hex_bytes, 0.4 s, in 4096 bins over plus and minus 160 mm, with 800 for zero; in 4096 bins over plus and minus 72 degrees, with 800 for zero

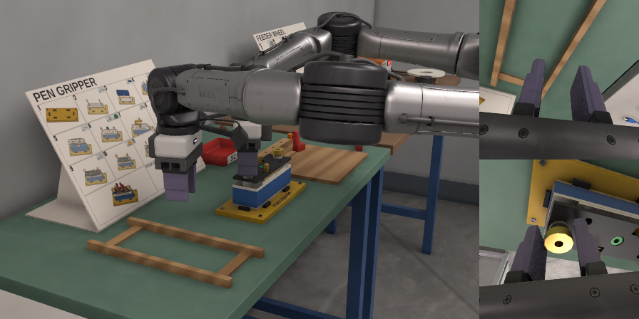R 15 414 1182, 0 100 0, 4 0 100, 33. L -101 379 962, 0 100 0, -22 0 -98, 31. Base. Camera 518, 0 32 95, 100 0 0

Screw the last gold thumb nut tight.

8008007FC7FF7FE5CBCFB800800800800800800AC5800800800
